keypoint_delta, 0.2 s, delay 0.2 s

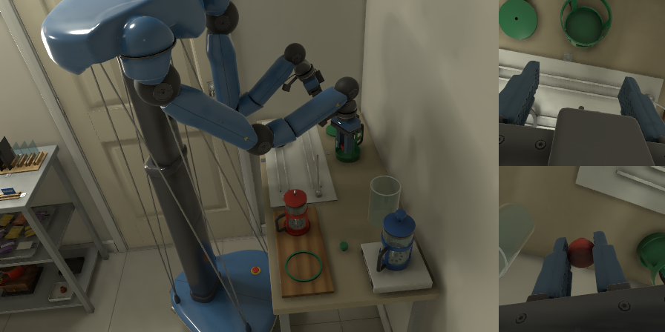R 218 909 1166, -1 100 -1, -51 0 86, 26. L 170 858 1396, 41 91 5, 5 3 -100, 88. Base. Camera 1136, -8 63 77, 99 12 0

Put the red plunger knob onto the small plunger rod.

R492496497489501523515501478 L492496497501500500501500500 B416454419
